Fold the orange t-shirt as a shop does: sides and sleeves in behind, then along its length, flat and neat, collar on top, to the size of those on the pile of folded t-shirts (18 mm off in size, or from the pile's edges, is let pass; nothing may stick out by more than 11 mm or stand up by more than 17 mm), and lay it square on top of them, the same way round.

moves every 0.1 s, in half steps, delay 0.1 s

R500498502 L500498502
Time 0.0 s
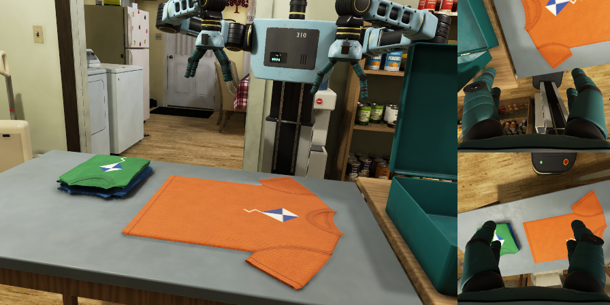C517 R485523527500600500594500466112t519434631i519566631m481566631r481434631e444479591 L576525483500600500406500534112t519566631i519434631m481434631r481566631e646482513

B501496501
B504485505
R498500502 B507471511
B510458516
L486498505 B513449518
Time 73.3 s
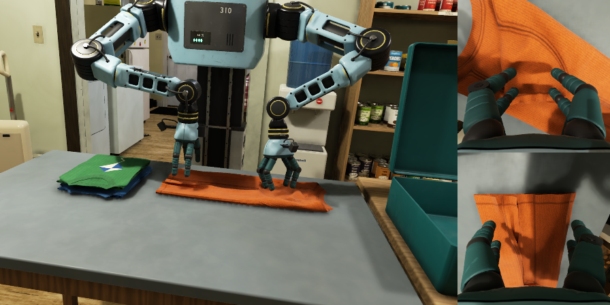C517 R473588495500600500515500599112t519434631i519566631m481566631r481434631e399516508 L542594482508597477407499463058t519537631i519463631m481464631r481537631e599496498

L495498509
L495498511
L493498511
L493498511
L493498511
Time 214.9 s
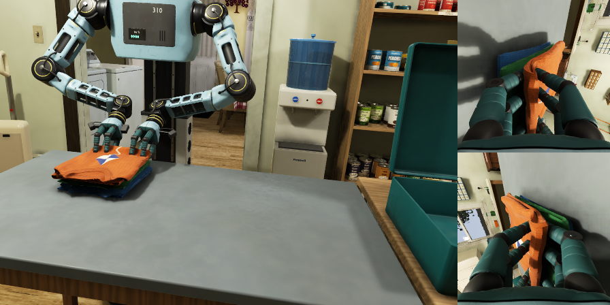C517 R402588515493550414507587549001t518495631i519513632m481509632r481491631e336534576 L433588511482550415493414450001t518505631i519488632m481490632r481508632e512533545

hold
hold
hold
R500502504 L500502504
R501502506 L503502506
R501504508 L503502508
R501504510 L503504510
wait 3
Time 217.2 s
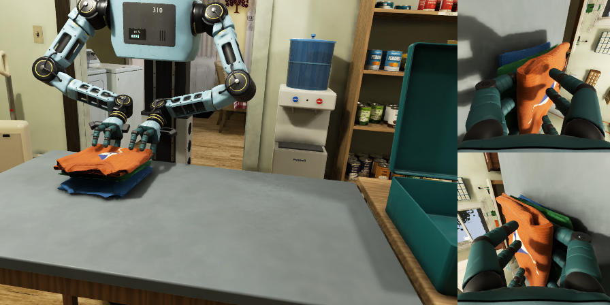C517 R403587516493549413507587549035t518469631i519520629m481521629r481470631e336534576 L433587512482550415493413451035t518531631i519480629m481478629r481530631e512533546

R498506500i500521502m500519501 L500506500t500498500i500479502m500482502r500498500
R498504498i500522502m500519502 L500504500i500478502m500482502
R498504498i500523502m500520502 L500502498i500477502m500481502
R498502498i500523502m500520502 L500502498i500477502m500481502
R498502498i500523502m500519502 L502502498i500477502m500482502
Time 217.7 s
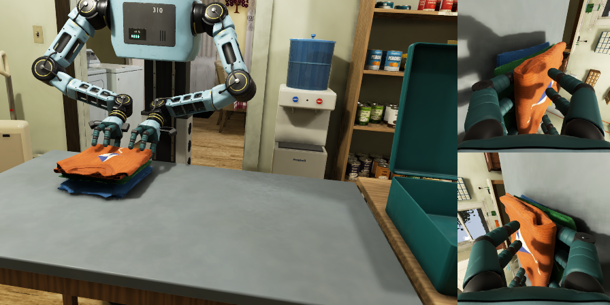C517 R402586516493549413507587549037t518472631i519525629m481526629r481472631e335533576 L433586511482550415493413451037t519529631i519475629m481474629r481528631e513532545

R498502498i500522502m500518502 L502502498i500478502m500482502
R498502498i500521501 L500502498i500478501m500483502
R498502498i500521501m500516501 L500500498i500479501m500484502
R498502496m500515501 L500500496
R498502498 L500500496m500487501
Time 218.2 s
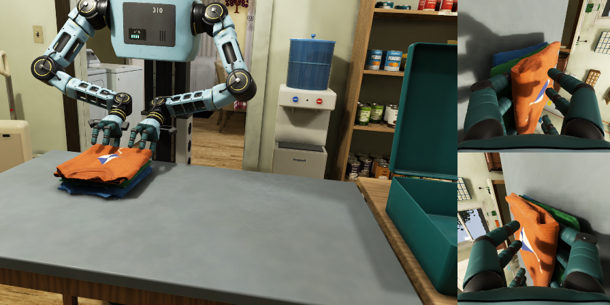C517 R402585515493549413507587549042t518472631i519530631m481531631r481472631e335533575 L433585511482550415493413451043t519529631i519470631m481469631r481528631e513532545

R498500500i500517501m500512501 L500500500
R498500504m500511501 L500500504i500484500m500490500
R499502508i500514501m500509501 L503502508i500486500m500492500
R501504512i500513500m500507500 L503502512m500494500e498500498
R501504516i500511500m500505500 L503502516i500488500m500495500
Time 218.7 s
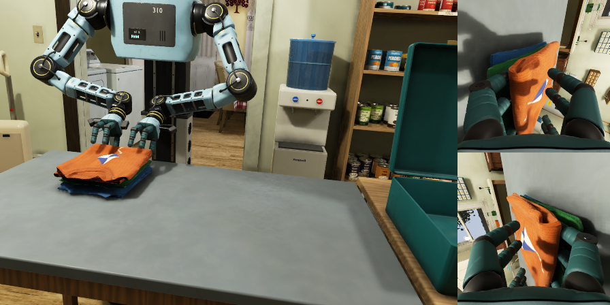C517 R402584515493549413507587549045t518472631i519533632m481534632r481472631e335533575 L433584511482550415493413451046t519529631i519467631m481466632r481528631e513532545

R501504516i500510500m500504500 L503504516i500489501m500497501
Ri500509500m500503500 L501504512i500491501m500498500
Ri500508500m500502500 Lm500499500
Ri500508500m500501500 Li500492501m500499500
Ri500507500m500500501 Lm500501500
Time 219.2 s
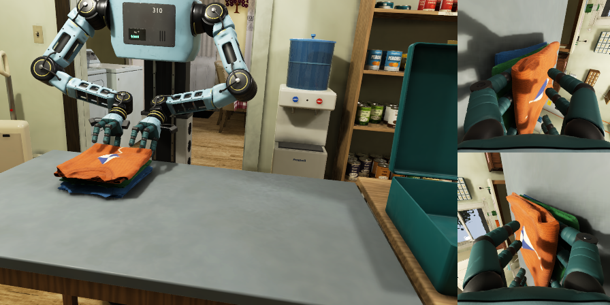C517 R403584517493549413507587549045t518472631i519532632m481533632r481472631e335533576 L433584513482550415493413451044t519529631i519468632m481467632r481528631e513532545

Ri500506500m500499500 Li500493500
Rm500499500 Li500493500m500502500
Ri500505500m500498499 Li500494500
Rm500498499 L500502500m500503499
R498502500i500505501m500497499 L500502498i500494500m500503499
R498502496i500504501 L499500494i500494500
R497502492m500498500 L499500492i500495500
R497502488i500503501 L499500488
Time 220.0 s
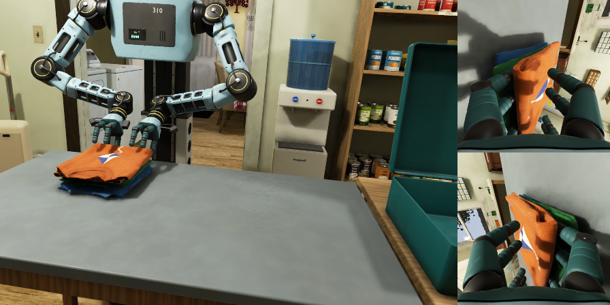C517 R402584517493550413507587549043t518472631i519530631m481529631r481472631e335533576 L433584513483550415493413450043t519529631i519469631m481471631r481528631e513532545

R497502488 L499502486
R499502488 L497502488i500497500
R499502490i500503500 L497502490i500497501
Ri500503500 Li500497501
Ri500503500 Li500497501
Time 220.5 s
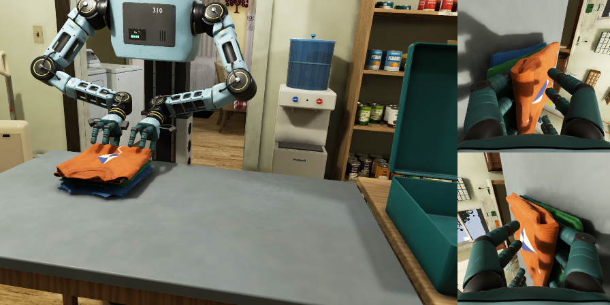C517 R402585515493550414507587549041t518472631i519529631m481528631r481472631e335533575 L433584510483550415493413450042t519529631i519470631m481471631r481528631e513532544

Li500497501
Ri500503501 Li500498500
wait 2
Li500498501
Ri500503500
R498496500 L500496500
R498494500 L500494500
R500490500 L500490500
R500490500 L500490502i500499500
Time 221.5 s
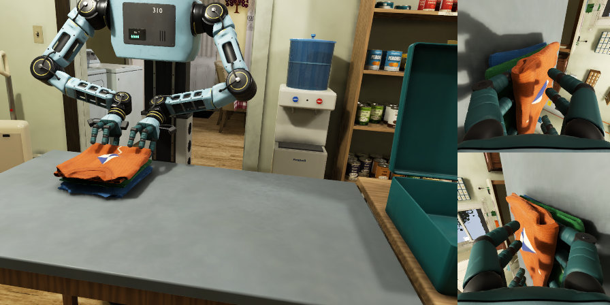C517 R402584515493550414507587549042t518472631i519529631m481528631r481472631e334533575 L433584510483550415493414450042t519529631i519470632m481471631r481528631e513531544

Ri500500501 Li500501499
R500496502i500498500 Li500502499
R501498506 L500498504
R501498508 L501500508
R503500510 L503500512
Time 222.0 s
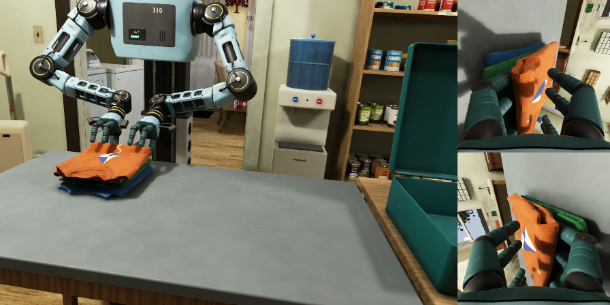C517 R402583515493550414507587549042t518472631i519530631m481528631r481472631e334533575 L433583510482550415493413450041t519529631i519471631m481471631r481528631e513531544

R503500512i500499500 L503500512
R503500512 L503500512
R501498512 L501498512
hold
R501500506
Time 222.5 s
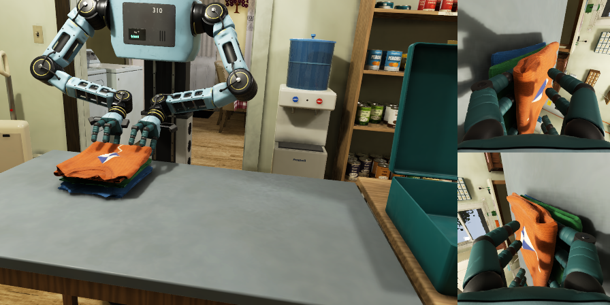C517 R402583516493550414507587549041t518472631i519528631m481528631r481472631e334533576 L433583512482550415493413450041t519529631i519471631m481471631r481528631e514532545

hold
L500500502
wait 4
R500500504502500500500
R501500506 L500500504502500498500
R501500508504500500500 L501500508506500497500
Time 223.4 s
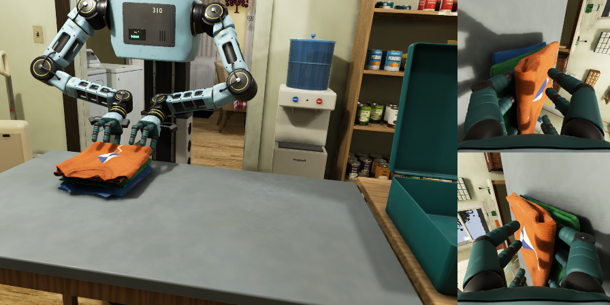C517 R402583517493550414507586550041t518472631i519528631m481528631r481472631e334533576 L433583513482550415493413450041t519529631i519471631m481471631r481528631e514532545

R501500508506500499500 L501500510508500499500
R501500510508500499500 L503502510508500499500
R501502510508500499500 L503502510508500499500
R501502510508500499500 L503502508
L501500508506500499500
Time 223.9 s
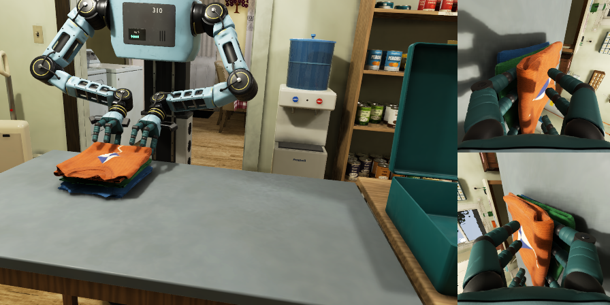C517 R403583518493554416508584553041t518472631i519528631m481528631r481472631e334533577 L433583514483554417492416447041t519529631i519471631m481471631r481528631e514532545

R501500506 L501500506
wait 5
Ri500500499
hold
hold
hold
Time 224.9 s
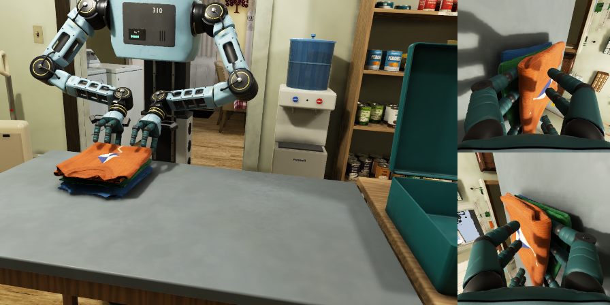C517 R403584519493556417508583555040t518472631i519528631m481528631r481472631e334533577 L433584515483556419492417444041t519529631i519472631m481471631r481528631e514531545

Ri500500501
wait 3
R501500506502500500500 L501500506
R501500510504500500500 L501500510502500500500
R503500516506500499500 L503498516504500500500
R504498520508500499500e498496498 L504498520508500499500
R504498524508500499500i500501500e498496498 L504498524510500499500
R504498526510500499500 L502498526510500499500
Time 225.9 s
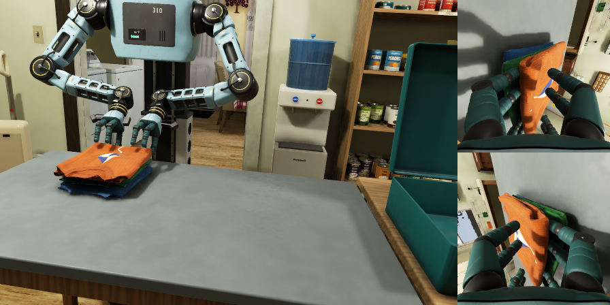C517 R403584521494558419508581557040t518472631i519527631m481528631r481472631e334533577 L434584517483558420492418443041t519529631i519472631m481471631r481528631e515531545

R504498526510500499500 L502498526510500497500
R504498526512500497500 L504498526512500497500
R504496524510500497500 L504498524512500499500
R502496520510500499500 L504496520510500499500
R503496516508500499500 L501496516508500499500
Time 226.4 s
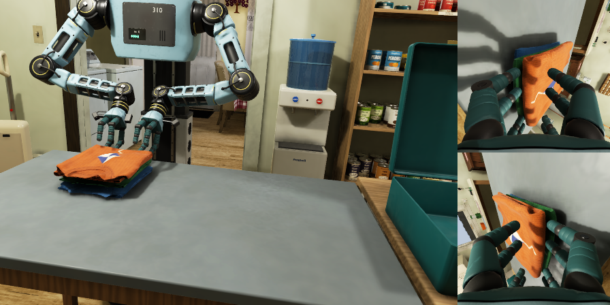C517 R404584526495564423509577563040t518472631i519528631m481528631r481472631e333532578 L435584522484564425491424436041t519529631i519472631m481471631r481528631e516531546

R501498512506500499500 L501496512
R501498508
L501500506502500500500
hold
L500500502
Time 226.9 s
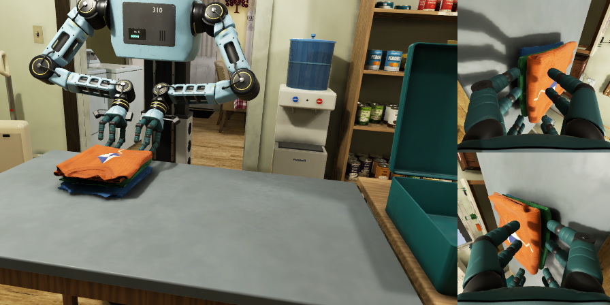C517 R404583528495567426509574566040t518472631i519528631m481528631r481472631e333532578 L435583524484567427491426434041t519529631i519472631m481471631r481528631e516531547

hold
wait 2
R500496500502500500500t500495500i500505500m500505500r500495500 L502496500502500500500t500504500i500495500m500496500r500505500
R498492498504500500500 L502492498504500498500
R495488494508502501500 L503486494506498497500m500496500
R491484493510502501500 L505484491508498497500
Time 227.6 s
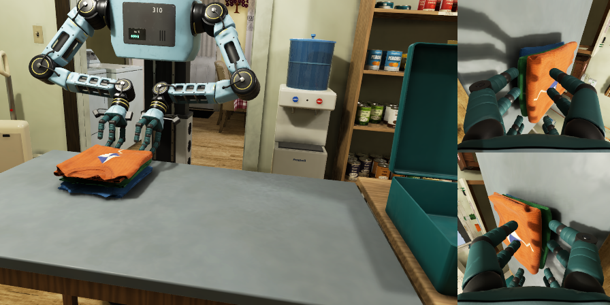C517 R404582528495568427510573567049t518467631i519532631m481532631r481468631e332532577 L435582523485568429490427432048t519532631i519468631m481468631r481532631e516531546

R489480489512504501500 L507478487512498497500
R487474487514504501500 L509476483514498495500
R484470483518504500500 L510470479518498494500
R482470480520504502500 L512470473519498492500
R478470476524504500500 L513470469523498492500
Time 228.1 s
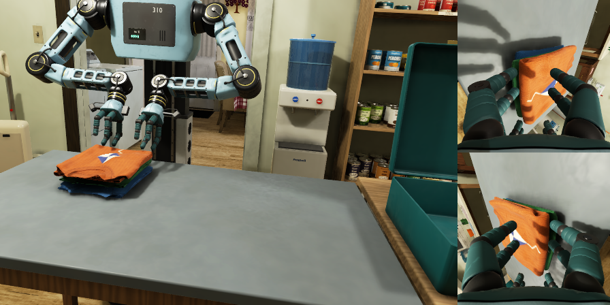C517 R401578525493574434511567574050t518467631i519533631m481533631r481467631e331530576 L436578520488575434489433426049t519532631i519467631m481467631r481533631e518529544

R475472472526504500500 L515472465523498492500
R473474468526504500500 L515474463526498494500
R471476465526502498500 L518476458526500496500
R468478463526500498500 L520478454526500496500
R466478459526500496500 L522478452526500496500
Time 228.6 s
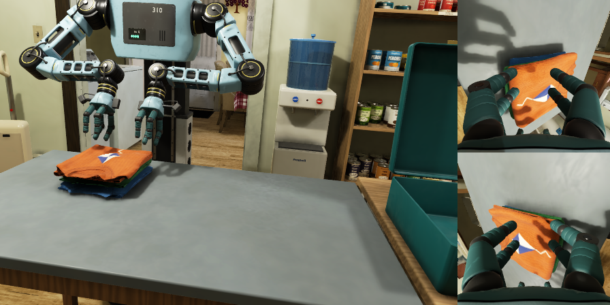C517 R395573518492586450513551585050t518467631i519533631m481533631r481467631e327525571 L440573512492586450487449415049t519533631i519467631m481467631r481533631e520522539

R464482459528500495500 L522480450526500496500
R464482455526500496500 L521484448528500495500
R464486453526500496500 L519486444528500497500
R465488451526500496500 L519488444528500497500
R465492451526500496500 L517492444526500498500
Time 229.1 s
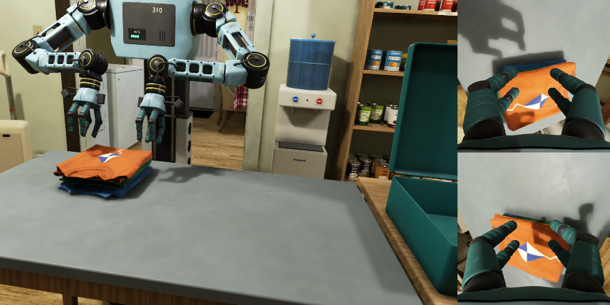C517 R389571511495593465514536592050t518467631i519533631m481533631r481467631e325520568 L444571502495594465485465408049t519533631i519467631m481467631r481533631e522518535

R467494449526500496500 L517494442526500496500
R469498447526500496500 L515498440524500496500
R469500445526500496500 L512500439524500496500
R471502444524500496500 L512502439524500498500
R473504446522500498500 L511504441522500498500
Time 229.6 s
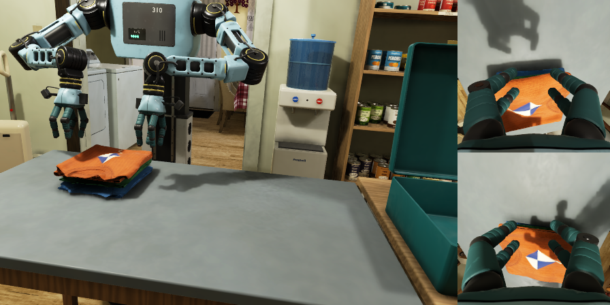C517 R382571499498599484515516598050t518467631i519533631m481533631r481467631e327517560 L447571489498599484485484403049t519533631i519467631m481467631r481533631e518514530

R475504450520500498500 L509504443520498498500
R478504456518500498500 L508506451518500496500
R480504462514500497500 L506504457516500497500
R483506467512500497500 L505504463512500497500
R488504475510500499500 L503504472508500499500
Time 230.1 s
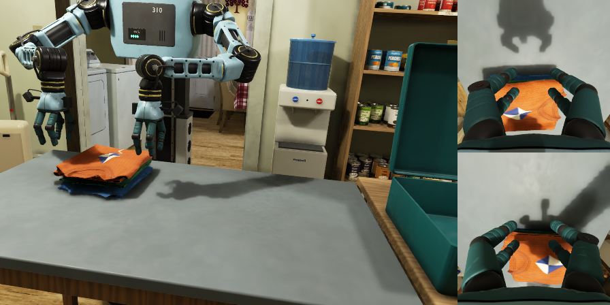C517 R377572490500600497515503599050t518467631i519533631m481533631r481467631e332515554 L448572479500600497485497401049t519533631i519467631m481467631r481533631e511512525

R490504481 L502504480506500499500
R497500490504500500500
R498500496 L502500496
hold
hold
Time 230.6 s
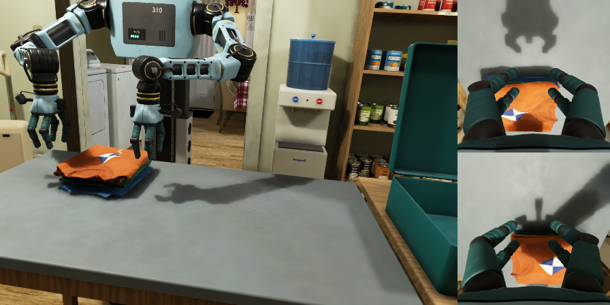C517 R376573487500600500515500599050t518467631i519533631m481533631r481467631e334514552 L449573476500600500485500401049t519533631i519467631m481467631r481533631e508512524

hold
R500502502 L500500502
R502504502 L500504502
R502508500 L500508500
R502510500 L500510500
R500514500 L500514500
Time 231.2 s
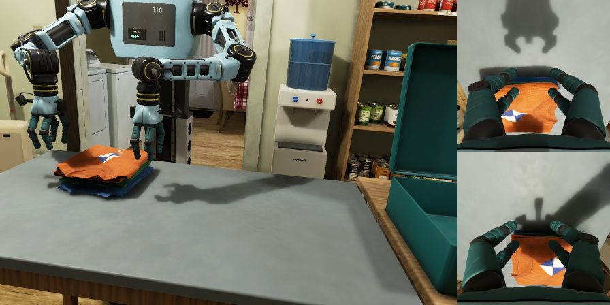C517 R376574487500600500515500599050t518467631i519533631m481533631r481467631e335515552 L448574476500600500485500401049t519533631i519467631m481467631r481533631e508512524

R500516500 L500518500
R500520498 L500522498
R500524498 L500524498
R502528498 L500526498
R502530498 L498528498
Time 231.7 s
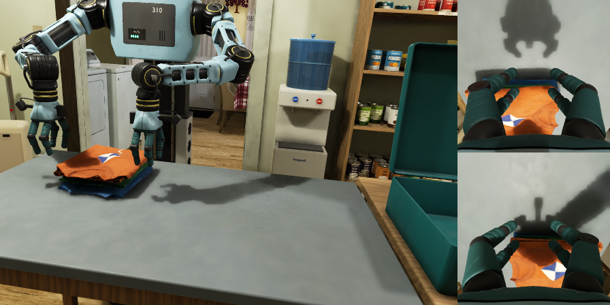C517 R376578486500600500515499599050t518467631i519533631m481533631r481467631e336516552 L448578475500600500485500401049t519533631i519467631m481467631r481533631e507514524

R502530500 L498528500
R502530500 L498528500
R502532500 L498530500
R502532500 L498532500
R504534500 L496534500
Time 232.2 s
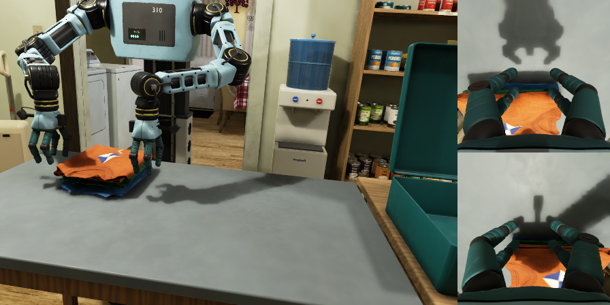C517 R376585486500600501515499599050t518467631i519533631m481533631r481467631e338518551 L448584475500600500485500401049t519533631i519467631m481467631r481533631e504516525

R504534500 L494532503
R504528500 L494526503
R506520501 L492518503
R510510501 L490510503
R516504501 L486504503
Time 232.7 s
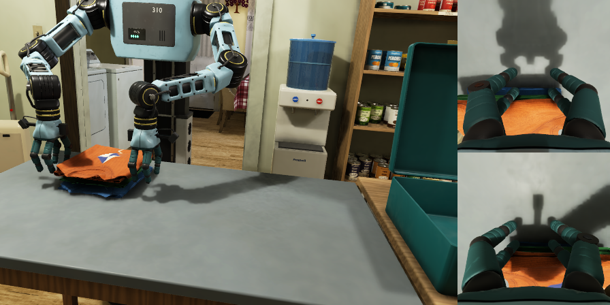C517 R377590485500600500515499599050t518467631i519533631m481533631r481467631e340519551 L447589475500600500485500401049t519533631i519467631m481467631r481533631e502517525

R518500500 L484500503
R518500498 L482498504
R516500499 L484498505
R512498501 L488498505
R508498501
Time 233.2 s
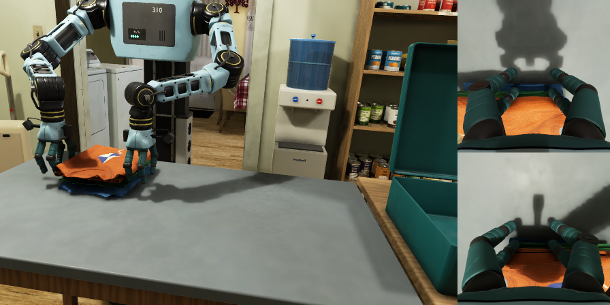C517 R380590485500600500515500599050t518467631i519533631m481533631r481467631e343520550 L444590475500600500485500401049t519533631i519467631m481467631r481533631e500517525

L496498502
hold
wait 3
R496498502 L504500502
R490498503 L510500501
R482498506 L516498501
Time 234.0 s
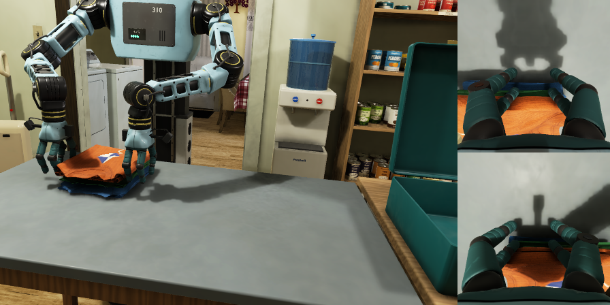C517 R381590485500600500515500599050t518467631i519533631m481533631r481467631e343520550 L443590475500600500485500401049t519533631i519467631m481467631r481533631e499518525

R478498506 L522496500
R478496506 L522496500
R480494506 L522494500
R482488506 L520490498
R484482505 L516484499
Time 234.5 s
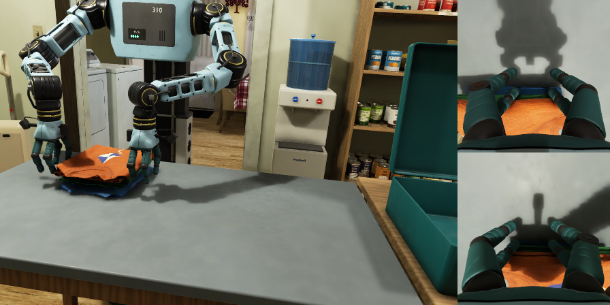C517 R377590485500600500515500599050t518467631i519533631m481533631r481467631e341519551 L447589475500600500485500401049t519533631i519467631m481467631r481533631e502517525

R488476503 L510478501
R490474503 L508474501
R496474502 L506474501
R498478502 L502478502
R500484502
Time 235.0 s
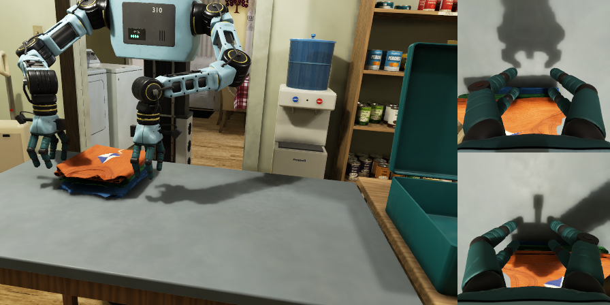C517 R375585486500600500515500599050t518467631i519533631m481533631r481467631e338518552 L449585474500600500485500401049t519533631i519467631m481467631r481533631e505516525

hold
hold
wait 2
R502496502 L500496502
R504494502 L498492504
R508490501 L494488505
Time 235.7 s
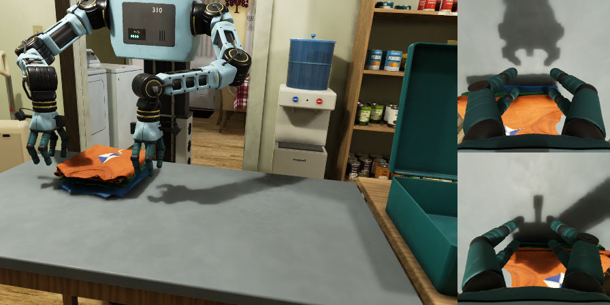C517 R375584486500600500515500599050t518467631i519533631m481533631r481467631e337517552 L449584474500600500485500401049t519533631i519467631m481467631r481533631e505515525

R510486501 L492486505
R514482503 L490484505
R516478503 L486480505
R522478502 L482480506
R526482502 L479482508
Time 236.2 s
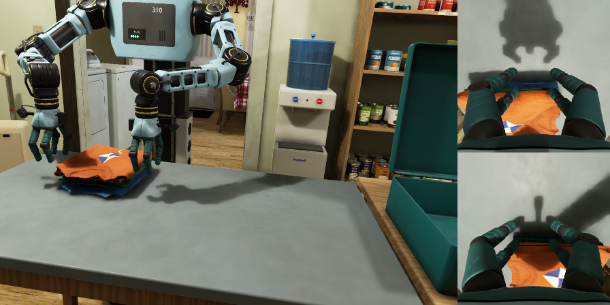C517 R377581486500600500515500599050t518467631i519533631m481533631r481467631e338517551 L447581475500600500485500401049t519533631i519467631m481467631r481533631e505515524

R530488499 L475488508
R532492499 L473492509
R536496499 L469496509
R540498498 L465498509
R542498496 L463500509
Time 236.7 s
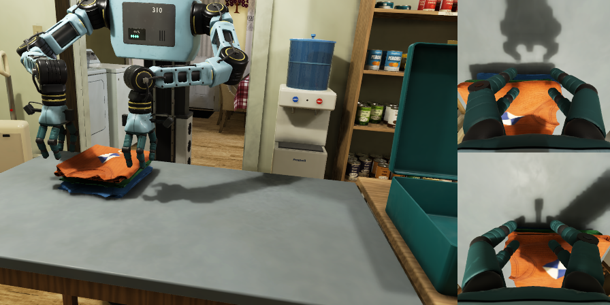C517 R383579485500600500515500599050t518467631i519533631m481533631r481467631e341517549 L442579476500600500485500401049t519533631i519467631m481467631r481533631e502515524

R542500496 L463500509
R542500496 L463500509
R542500498 L463500509
R540502498 L465500509
R538504501 L467504509
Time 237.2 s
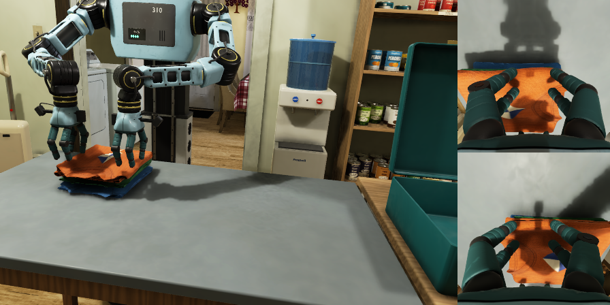C517 R392579484500600500515500599050t518467631i519533631m481533631r481467631e348517546 L434579478500600500485500401049t519533631i519467631m481467631r481533631e495515523

R534510501 L471510509
R528518501 L477518508
R518522500 L486522505
R508524501 L492524505
R504522502 L498522502
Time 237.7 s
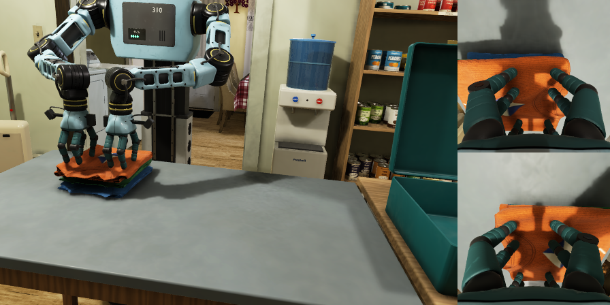C517 R398582483500600500515500599050t518467631i519533631m481533631r481467631e352518545 L429582479500600500485500401049t519533631i519467631m481467631r481533631e491516523

R502520502 L500520502
R500516504 L500516502
R500512502 L500512502
hold
hold
